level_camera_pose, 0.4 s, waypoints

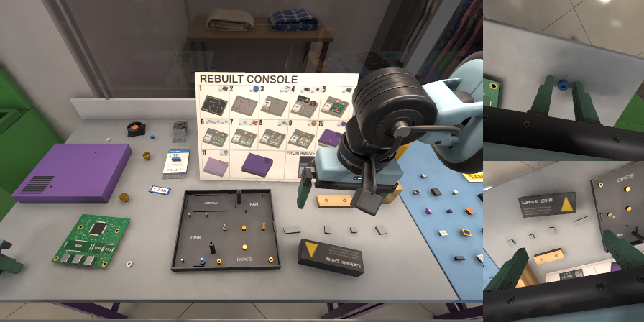R 172 352 216, 1 100 0, -100 1 8, 110. L -515 509 149, 0 100 0, -100 0 0, 29. Base. Head 0 48. Camera 523, 0 74 68, 100 0 0
R543588304501600500400501508110 L371627287500600500400500500029 B500500500 E500500

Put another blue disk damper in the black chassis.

L371627287500600501400500500003
